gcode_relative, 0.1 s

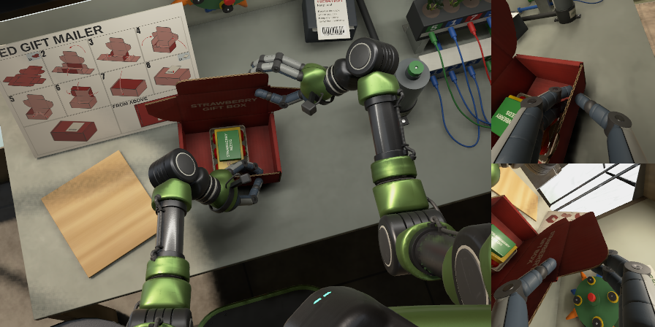R 587 -89 1041, 41 88 -22, 39 4 92, 50, tips 0 -34 145, 12 33 146, -12 32 147. L 442 -40 865, 26 -71 -66, -96 -11 -26, 2, tips 0 11 145, 12 -8 147, -12 -8 147. Base. Camera 88 78 2168, 29 -8 -95, -27 -96 0

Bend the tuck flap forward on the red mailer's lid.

T1 G91 G1 X-2.6 Y-0.2 Z-0.1 A-2.6 B-4.1 C0.5 S49.5
T2 G91 G1 X0.0 Y0.0 Z0.0 A0.0 B0.0 C0.0 S0.0
T2 M100 (thumb) 0.0 -8.4 -3.9
T2 M100 (index) 0.0 4.0 -2.8
T2 M100 (middle) 0.0 4.0 -2.8
